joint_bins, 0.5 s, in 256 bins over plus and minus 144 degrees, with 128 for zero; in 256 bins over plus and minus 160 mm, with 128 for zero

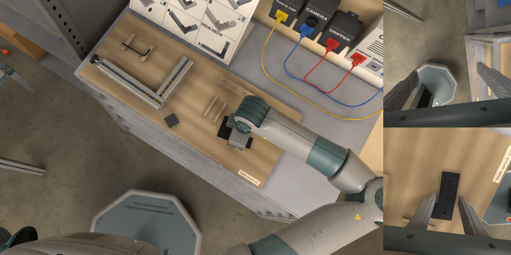R joints 88 61 -89 127 -92 89 -10, 475 -301 881, 0 0 -100, -97 23 0, 50. L joints 90 64 -62 131 -71 111 -45, 421 331 1041, 0 0 -100, 91 -42 0, 128. Torso joints 638. Base. Camera 240 -182 1867, 24 2 -97, 15 -99 1

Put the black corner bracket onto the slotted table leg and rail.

127 128 128 128 127 128 128 20 128 128 128 128 128 128 128 255 128 128 128 128
